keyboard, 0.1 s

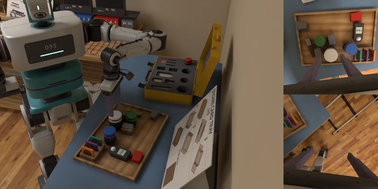R -489 715 790, 0 100 0, -88 0 -48, 128. L -120 807 974, 0 100 0, -31 0 -95, 71. Base. Camera 934, 0 60 80, 100 0 0

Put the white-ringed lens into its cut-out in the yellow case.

L> f10 s1
